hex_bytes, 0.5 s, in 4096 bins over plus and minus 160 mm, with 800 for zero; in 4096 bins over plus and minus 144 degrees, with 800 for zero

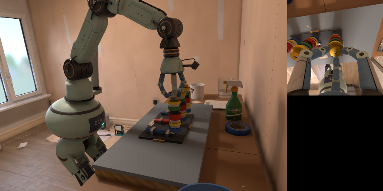R 102 195 723, 0 100 0, -87 1 -50, 34, tips 0 -26 146, 19 15 146, -19 15 146. Base. Camera 1196, -2 25 97, 100 8 0

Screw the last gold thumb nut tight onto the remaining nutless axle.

3D090D5F580080080081180077580189983680376A831809800800800
